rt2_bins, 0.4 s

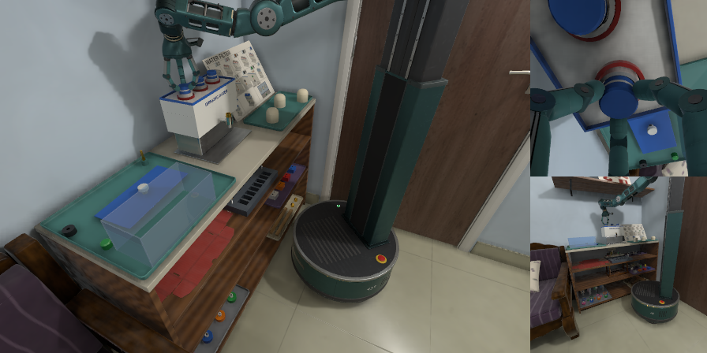R 642 -200 1043, 0 0 -100, 4 100 0, 32, tips 0 -24 152, 21 12 152, -21 12 152. Base. Camera 677 782 1362, -25 -76 -61, -95 32 -2

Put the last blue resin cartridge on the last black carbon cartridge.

0 128 129 128 128 128 128 199 128 118 132 141 135 134 115 136 134 128 128 128
